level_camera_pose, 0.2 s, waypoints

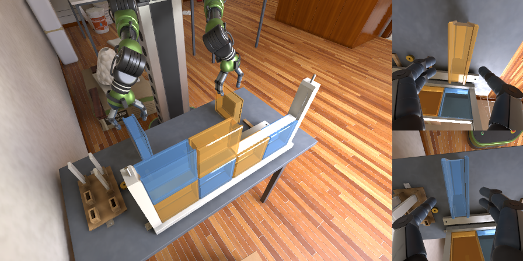R -268 533 538, 2 100 1, 85 -2 53, 82, tips 0 -50 145, 12 49 147, -12 49 147. L 132 533 733, 5 99 -13, 85 3 53, 81, tips 0 49 145, 12 -48 147, -12 -49 147. Base. Camera 706, -2 74 67, 100 3 0
R433633384502600501585498553082t500500500i500500500m500500500 L533633433505599487585503553081t500500500i500500500m500500500 B500500500

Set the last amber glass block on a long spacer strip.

R433633384502600502584497554082 L533633433505599487585503552081
